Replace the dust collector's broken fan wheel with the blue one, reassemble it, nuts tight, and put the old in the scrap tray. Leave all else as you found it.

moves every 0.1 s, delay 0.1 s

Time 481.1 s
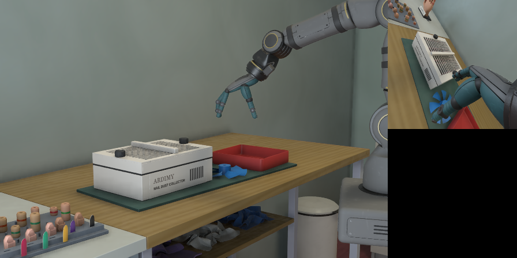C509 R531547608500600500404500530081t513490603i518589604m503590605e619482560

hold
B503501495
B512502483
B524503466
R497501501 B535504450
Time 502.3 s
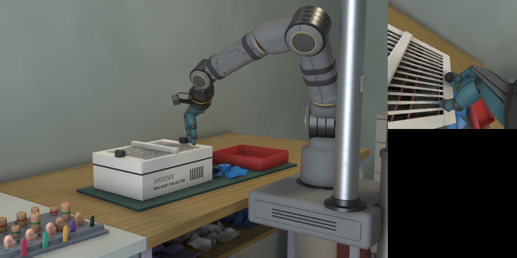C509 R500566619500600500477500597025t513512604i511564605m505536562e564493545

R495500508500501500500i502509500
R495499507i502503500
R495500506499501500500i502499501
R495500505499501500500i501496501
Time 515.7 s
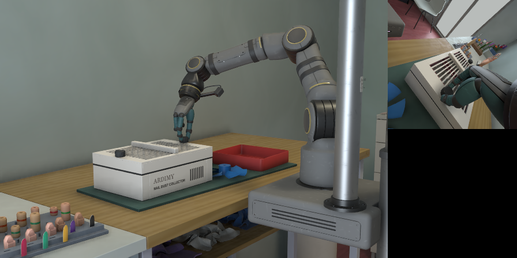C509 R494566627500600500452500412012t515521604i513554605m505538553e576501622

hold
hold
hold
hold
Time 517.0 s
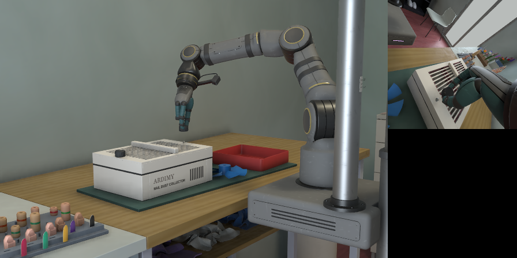C509 R495556624500600500463500407013t510521604i513554605m505538553e574501621

R523503440500493500500m500499502e522477476
R525510435499492499500
R525518435499492499500t502508498i501492497
R525524436499492499500t502510498i501491497m500501499
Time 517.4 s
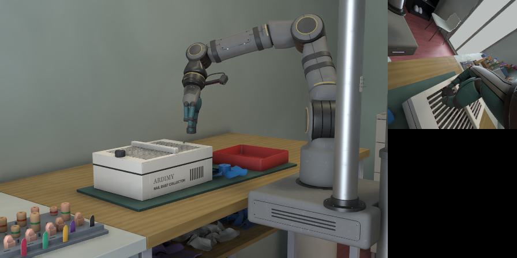C509 R502556606500600500470500404012t511521604i513554606m506537554e580494614

R524532439500492500500t502511498i501490497
R522538443500493500500t502513497i502489497
R520547450500494500500t502514497i502487496
R517554458499495500500
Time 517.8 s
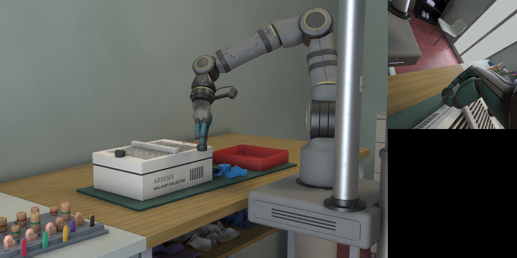C509 R508566587500600501478501402012t511521604i513554605m506538553e583490609

R512559469499496500500
R508559479
R505552488
R503542494500499500500
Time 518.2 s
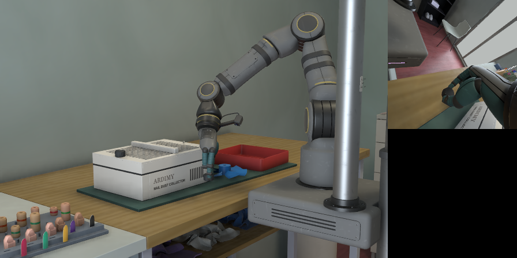C509 R512583578500600500482500402011t511522604i513554605m506538553e579492612

R502530498
R501520500t503513496
R500512500
hold
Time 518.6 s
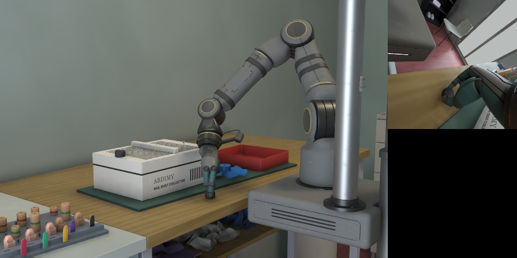C509 R512593577500600500483500402011t512522604i513554605m506538553e573497617

hold
hold
hold
R500500501
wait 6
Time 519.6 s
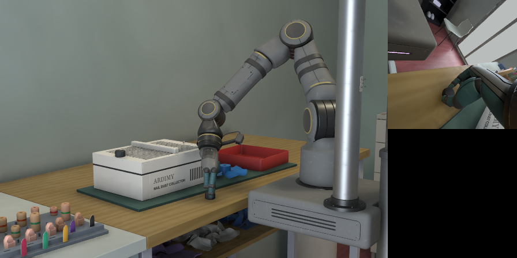C509 R512593577500600500483500402011t513521604i513553605m506538553e573497617

hold
R500501501500501500500t501510498i501491498
Rt500503499i500497499
Rt500499500i500501500
R500501501500500500500t500498500i500501500
Rt500498500i500502500
R500499500t500498500i500502500
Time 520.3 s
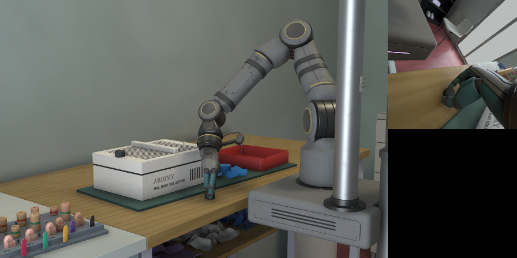C509 R512594577500600500482500402014t512520604i513555605m506538553e573497618

R500492500t500494500i500508500m500500502
R499484500t500489500i500513500m500499505
R498469501t500492500m500500505
R497457501500502500500m500500505
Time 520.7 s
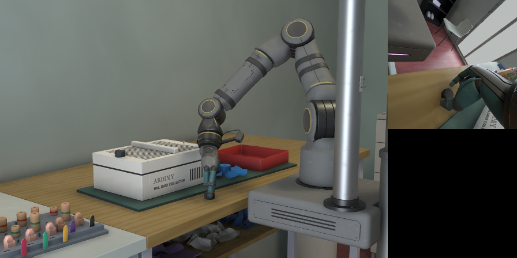C509 R512591577500600500482500402026t512512604i513565606m506537556e573497617

R491444502500505500500m500499504
R484437502500510500500m500499504
R474438503500516500500
R466444503500521500500
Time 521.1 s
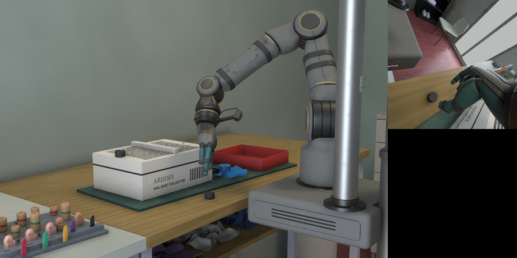C509 R509575577500600500476500403030t512510604i513569605m506536562e580491610

R460455503499524500500
R457465504499526500500
R456475504499527500500
R456482505500527500500
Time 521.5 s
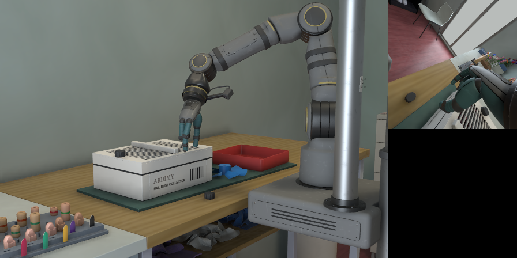C509 R498562578500600500453500411030t512510604i513569605m506537562e580487603

R456487505500527500500
R456491505500527501500
R455495505500527501500
R455498504500527501500
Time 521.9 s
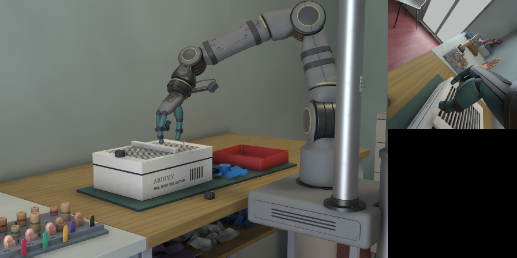C509 R484558580501600500431501428030t512510604i513569605m506537562e575486598

R455500504500527501500
R456502504500527501500
R456504505500527501500
R456505505500527501500
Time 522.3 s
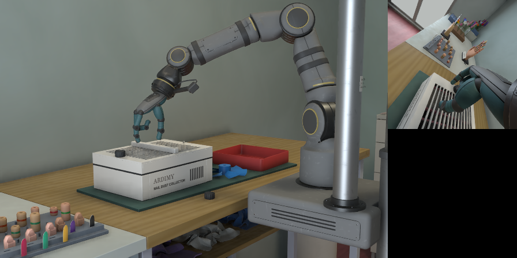C509 R471558581501600500413500450030t512510604i513569605m506537562e568487597

R458506505501525501500
R462506504501523501500
R470506503501519501500
R478505502500514500500
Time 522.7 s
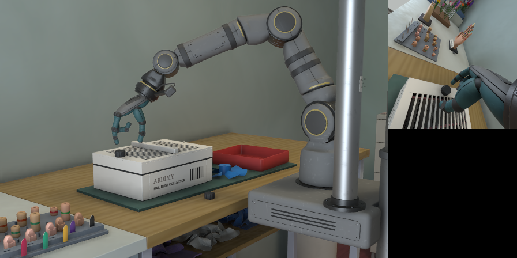C509 R458560582500600500403500474030t512510604i513569605m506537562e559490595

R486503502
R493501502500504500500
hold
hold
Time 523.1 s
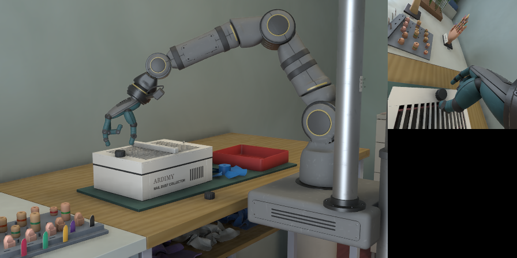C509 R454561583501600500401501483030t512510604i513569605m506537562e554491593

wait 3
R501504500t500506501i500495500
R501509500
R501514500i500495500
R500516500t500504500i500495500
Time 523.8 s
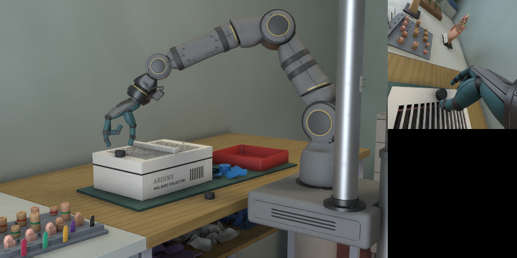C509 R454562583500600500401500484025t512513605i513565605m506537562e554491593

R500515500t500505500i500495500
R500512501t500505500i500495500
Rt500505500i500495500
Rt500505500i500495500
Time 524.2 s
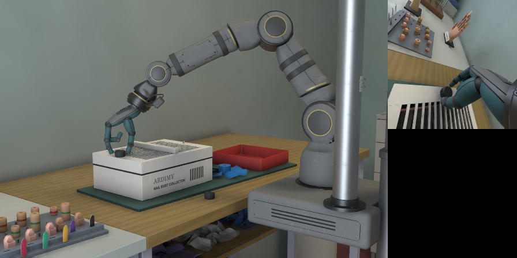C509 R454566582500600500401500484017t512518605i513560605m506537562e553492593

Rt500501500i500495500
Ri500494500
Rt500505499i500497499
Rt501511498i501492498m500500498
R501500501t501516496i502488496m500500497
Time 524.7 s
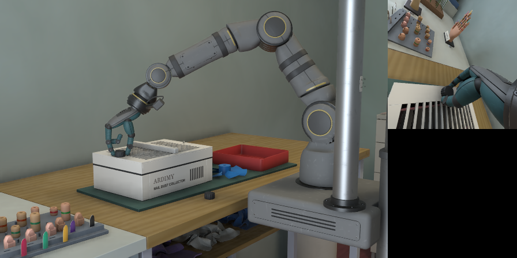C509 R454567583500600500401500484012t513521605i513555605m506537561e552492593

Rt501516496i502487496
R500500501500499500500t501516495i502486495m500500497
R500500500500493500500m500500497
R500500500500484500500
R500500500500473500500t501515496m500500497
R500500501500463500500
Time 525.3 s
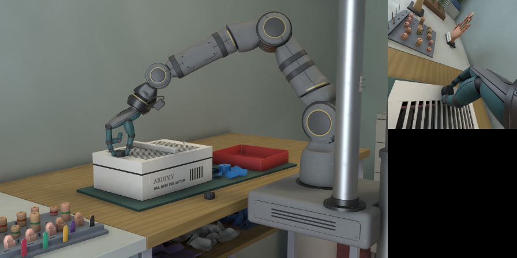C509 R454567583501600500402501478011t513522604i513554605m506537557e552493595

R500499501499455500500
R500499501499451500500m500500498
R500499501499448501500
R500499501499447501500
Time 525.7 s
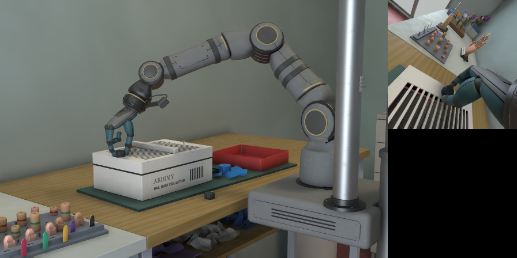C509 R454567582501600501419501441011t513522605i513554605m506537555e549501606

R500499502499446501500m500501499
R500500502499449500500
R501500501499462500500
hold
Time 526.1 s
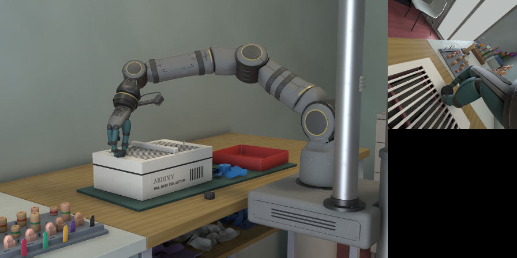C509 R454567582500600500462500407011t514522605i513554605m506538553e539515611

R501500501500490500500t498515496m500500499
hold
hold
hold
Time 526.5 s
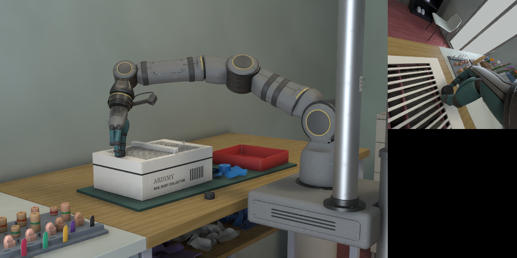C509 R454567582500600500481500402011t513522605i513555605m506538553e534520608

Rt499511497i502489497
R500500502500501500500t500504499i501496499
R501499505t500499500i500501500
R501499507500500500500t500498500i500501500
R502499510t500498500i500501500
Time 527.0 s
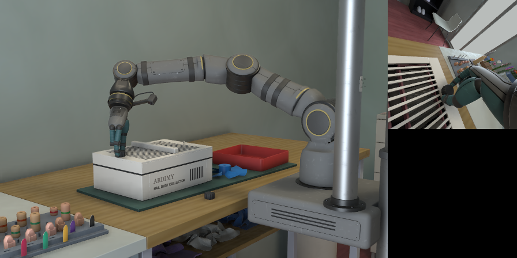C509 R454567583500600500481500402013t513522604i513558605m506538552e534520608

R503499512t500497500i500500499
R505499511500504500500t500494500i500502499m500500502
R507500509500508500500t500491500i501504499m500499505
R509499506500512500500i501502499m500498506
